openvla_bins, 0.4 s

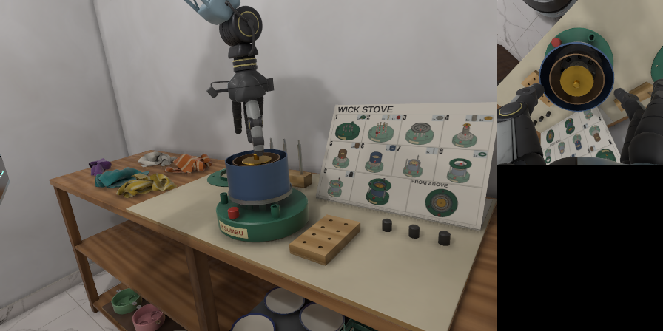R 15 -66 848, 12 95 27, -11 -26 96, 131, tips 0 -79 176, 30 125 157, 0 75 178, -30 124 157. Camera 419, -12 -95 -28

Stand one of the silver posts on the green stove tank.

134 116 161 128 128 128 175 128 135 129 128 128 128 128 117 128 128 128 128
